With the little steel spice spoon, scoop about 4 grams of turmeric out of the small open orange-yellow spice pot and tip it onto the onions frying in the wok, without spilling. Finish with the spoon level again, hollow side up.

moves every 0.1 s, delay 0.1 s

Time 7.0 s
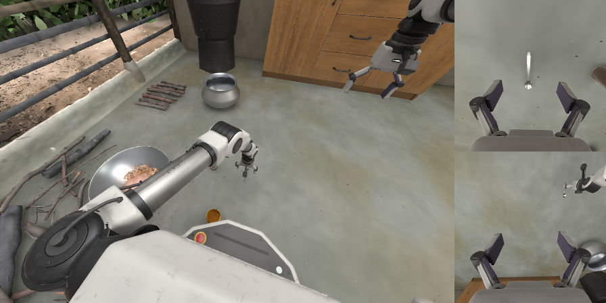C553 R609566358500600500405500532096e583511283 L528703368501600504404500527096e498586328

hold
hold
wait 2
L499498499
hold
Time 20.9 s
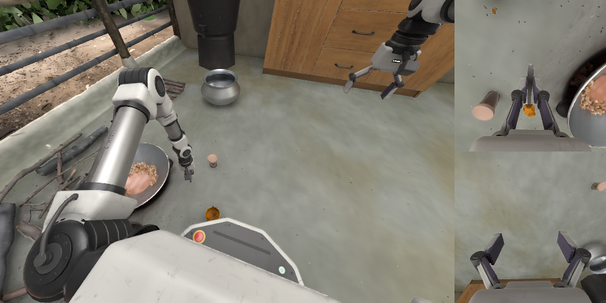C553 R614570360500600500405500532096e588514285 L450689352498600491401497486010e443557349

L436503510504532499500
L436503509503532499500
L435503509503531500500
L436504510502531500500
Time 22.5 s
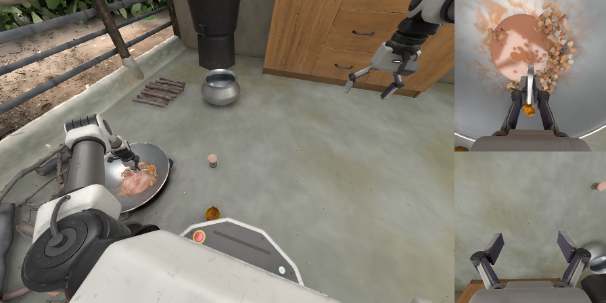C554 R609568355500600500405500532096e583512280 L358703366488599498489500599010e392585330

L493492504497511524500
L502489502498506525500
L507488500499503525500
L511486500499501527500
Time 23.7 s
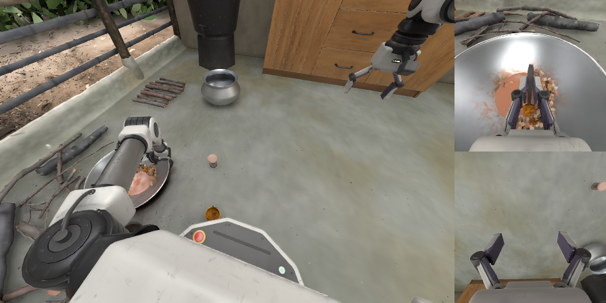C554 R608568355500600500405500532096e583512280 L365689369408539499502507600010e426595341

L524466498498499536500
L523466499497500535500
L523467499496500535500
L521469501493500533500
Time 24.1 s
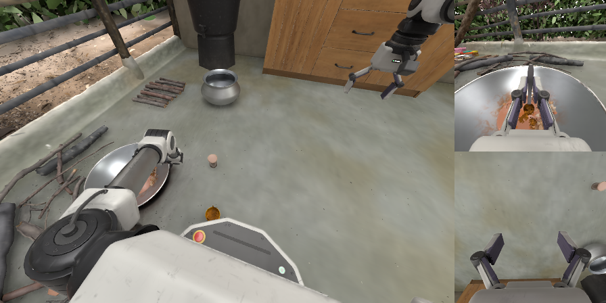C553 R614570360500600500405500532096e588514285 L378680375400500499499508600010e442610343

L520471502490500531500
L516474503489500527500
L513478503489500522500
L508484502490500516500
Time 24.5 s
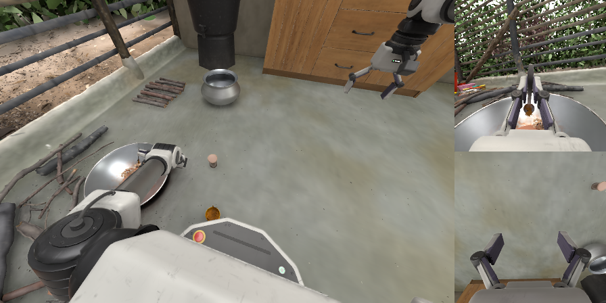C553 R614570360500600500405500532096e588514285 L386668377409458503495518598010e444623336

L505489501491500510500
L502494500
hold
L500498499500500501500
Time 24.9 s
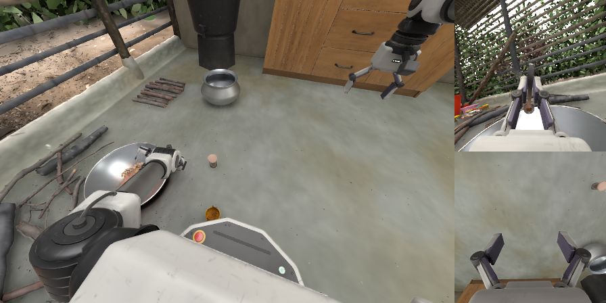C553 R614570360500600500405500532096e588514285 L388664378417445508492527596010e443625335

L500498499500500501500
hold
hold
hold
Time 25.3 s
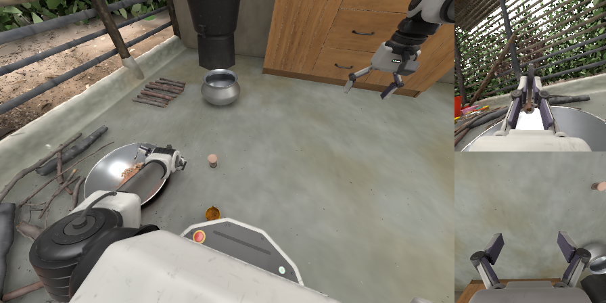C553 R614570360500600500405500532096e588514285 L388663378417444508491527596010e443625335

hold
hold
hold
hold
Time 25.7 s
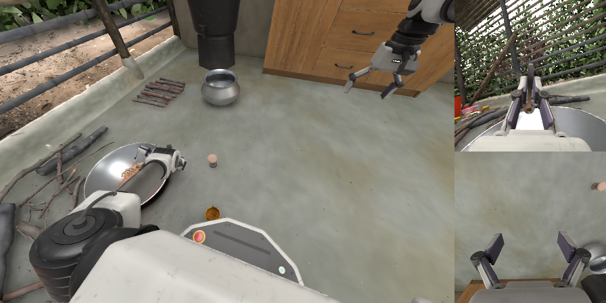C553 R614570360500600500405500532096e588514285 L388663378417444508491528596010e442625335

hold
hold
hold
hold
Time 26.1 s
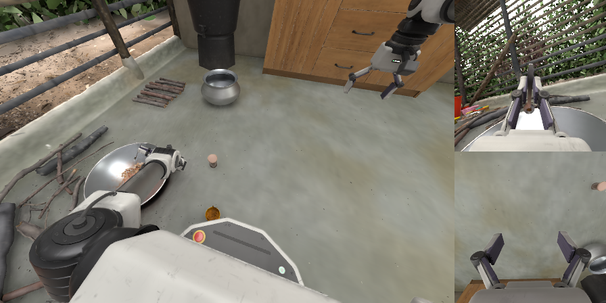C553 R614570360500600500405500532096e588514285 L388663378417444508491528596010e442625335

hold
hold
hold
hold
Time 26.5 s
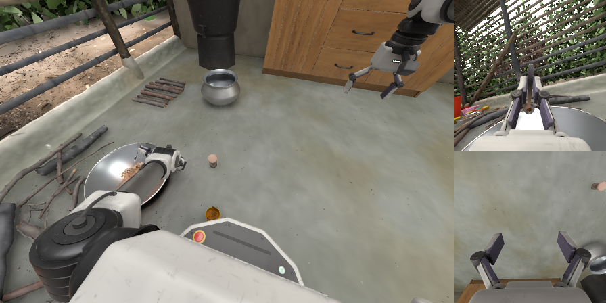C553 R614570360500600500405500532096e588514285 L388663378417444508491528596010e442625335

hold
hold
hold
hold
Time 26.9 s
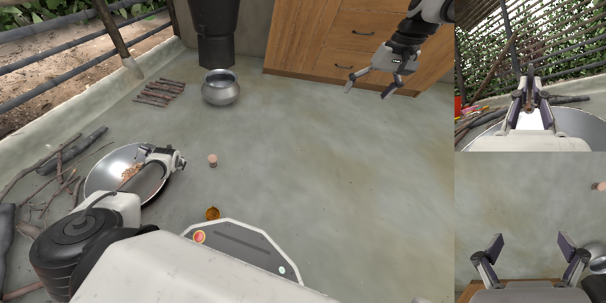C553 R614570360500600500405500532096e588514285 L388663378417444508491528596010e442625335

hold
hold
hold
hold
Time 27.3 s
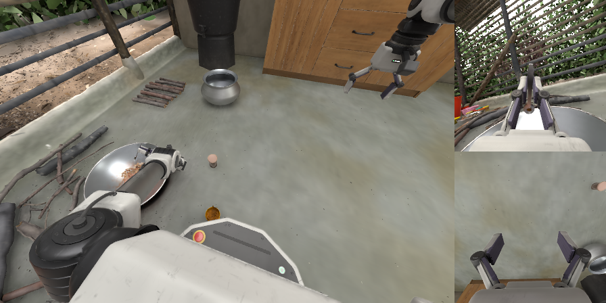C553 R614570360500600500405500532096e588514285 L388663378417444508491528596010e442625335

hold
hold
hold
hold
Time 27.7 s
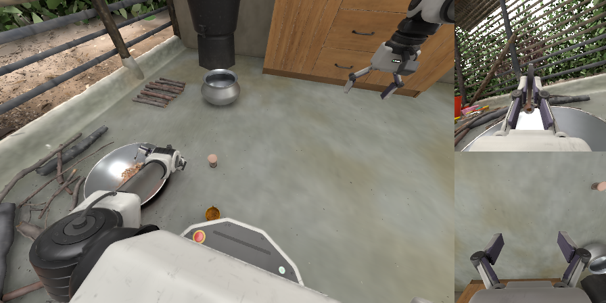C553 R614570360500600500405500532096e588514285 L388663378417444508491528596010e442625335

hold
hold
hold
hold
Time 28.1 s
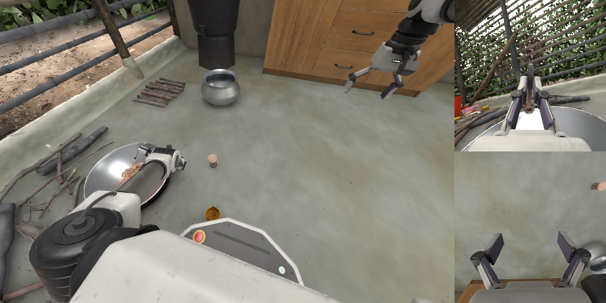C553 R614570360500600500405500532096e588514285 L388663378417444508491528596010e442625335

hold
hold
hold
hold
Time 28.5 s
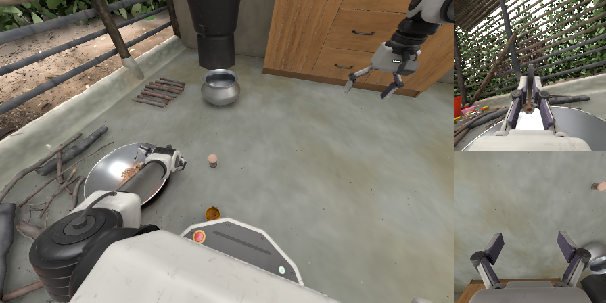C553 R614570360500600500405500532096e588514285 L388663378417444508491528596010e442625335

hold
hold
hold
hold
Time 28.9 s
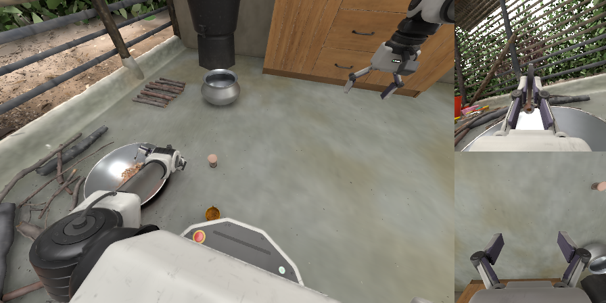C553 R614570360500600500405500532096e588514285 L388663378417444508491528596010e442625335

hold
hold
hold
L498501499501499497500
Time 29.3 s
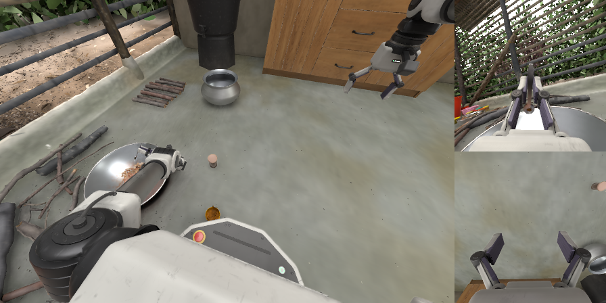C553 R614570360500600500405500532096e588514285 L388663378417444508491528596010e442625335

L496505498503499492500
L492511496505499485500
L489516495507499479500
L484521494510498474500
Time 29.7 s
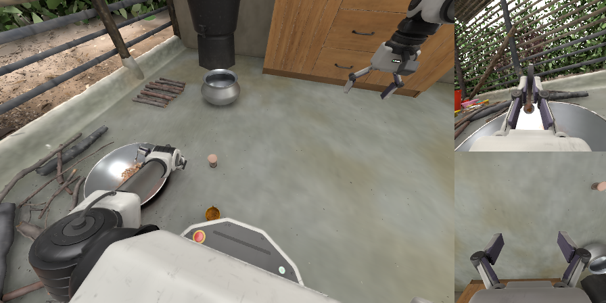C553 R614570360500600500405500532096e588514285 L387666377412452506493525596010e443623336

L482525494511497469500
L481522493510497467500
L483515494508498466500
L486505495506498465500
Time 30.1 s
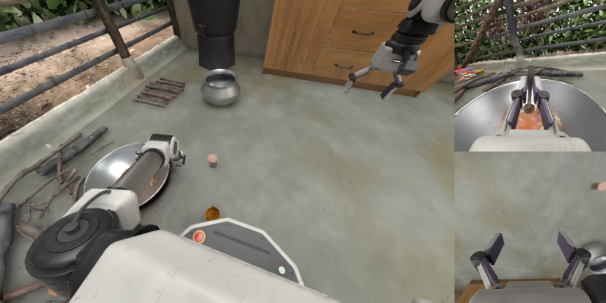C553 R614570360500600500405500532096e588514285 L380675375401487500498515599010e443611343

L491497495504498465500
L499493496502498465500
L507494495501499465500
L515499495501500465500
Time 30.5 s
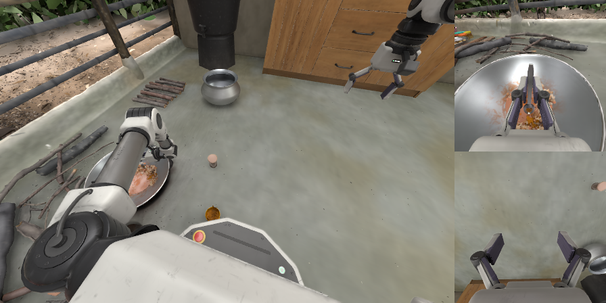C553 R614570360500600500405500532096e588514285 L376676373403526498501509600010e433584349

L522503495501500465500
L528508496500500465500
L532510496499502466500
L536514497499504466500
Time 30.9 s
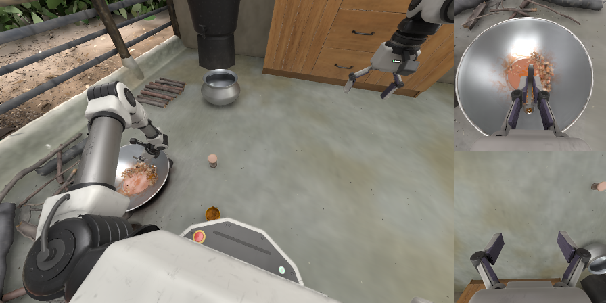C553 R614570360500600500405500532096e588514285 L384677371429570499505507600010e421564346

L541516497498506465500
L546518499498507466500
L550520500498509468500
L551522500498510472500
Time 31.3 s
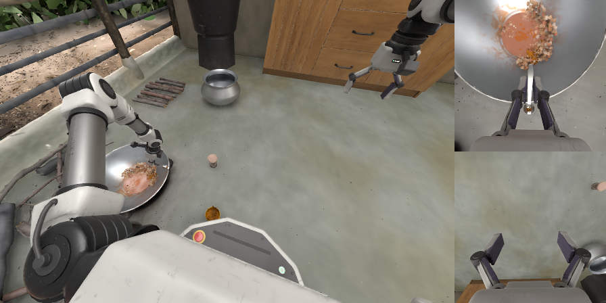C553 R614570360500600500405500532096e589514285 L400683370466594500514505599010e412559342

L552525500498510477500
L552527501499509484500
L553529500500508490500
L554531499500508494500
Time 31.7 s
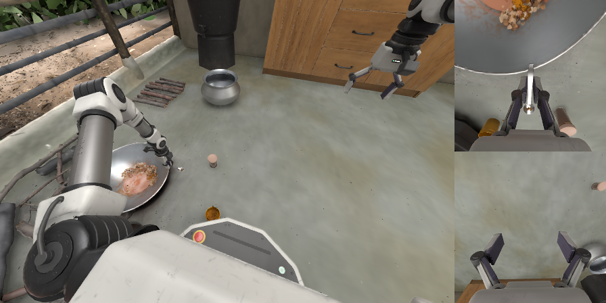C554 R608568355500600500405500532096e583513280 L415691365496600500527501596010e414562340

L554532498499509496500
L550534498499508497500
L545534497500507498500
L536534497500505498500
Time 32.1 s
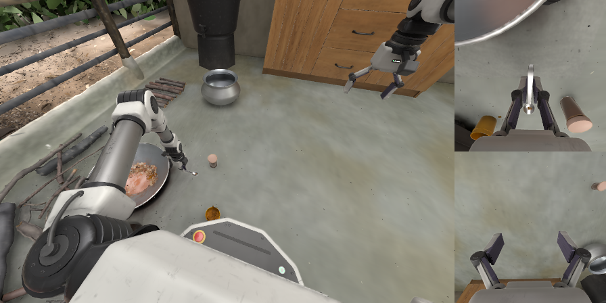C553 R614570360500600500405500532096e588514285 L440705370501600499536501593010e438574350

L526532498500504499500
L517529498
L510523498
L504515499
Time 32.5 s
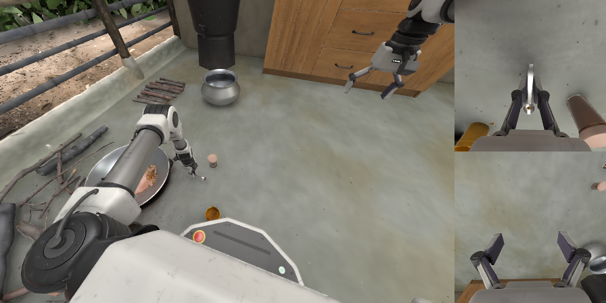C553 R614570360500600500405500532096e588514285 L451717370502600498541500591010e450587349

L502508500
hold
hold
hold
